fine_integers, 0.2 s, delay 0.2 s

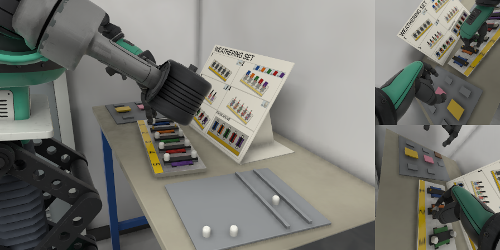R 368 180 61, 0 0 -100, 62 78 0, 1, tips 15 36 124, 16 61 125, 6 44 63, -10 43 56, -22 41 51. L 371 386 155, 0 0 -100, -86 50 0, 35, tips 15 -12 124, 15 -81 126, 7 -43 74, -10 -40 66, -21 -39 60. Base. Camera 65 -768 413, 39 85 -35, 91 -41 0
36847,17986,6139,10368,29630,10,123,1517,3637,12389,1550,6069,12507,634,4449,6275,-1042,4284,5585,-2199,4148,5066,37092,38606,15508,-15640,27232,-12,3504,1490,-1219,12433,1542,-8119,12574,657,-4327,7393,-983,-4039,6581,-2144,-3893,5956,0,0,0

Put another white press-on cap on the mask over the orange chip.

36862,18004,5805,10366,29631,75,39,1611,4687,12047,1681,5120,12210,626,4451,6267,-1064,4305,5569,-2154,4150,5052,37089,38572,15516,-15640,27232,-13,3536,1508,-1183,12433,1546,-8124,12573,658,-4328,7403,-986,-3994,6522,-2124,-3889,5963,-6,-5,1
